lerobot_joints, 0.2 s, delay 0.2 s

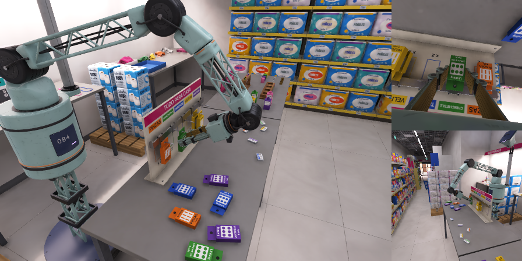R joints -15 71 73 13 94 8, 651 243 1010, -85 1 -52, 0 -100 -2, 55. Torso joints 340. Base. Camera 1067 -562 1574, -36 79 -50, 91 41 -1
{"j1.pos": -14.7, "j2.pos": 70.8, "j3.pos": 73.2, "j4.pos": 13.2, "j5.pos": 93.8, "j6.pos": 8.0, "grip.pos": 31, "t1.pos": 340.0, "forward.pos": 0.0, "left.pos": 0.0, "turn_left.pos": 0.0}

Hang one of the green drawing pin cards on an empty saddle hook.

{"j1.pos": -15.2, "j2.pos": 69.2, "j3.pos": 78.2, "j4.pos": 13.5, "j5.pos": 90.4, "j6.pos": 7.5, "grip.pos": 30, "t1.pos": 340.0, "forward.pos": 0.0, "left.pos": 0.0, "turn_left.pos": 0.0}
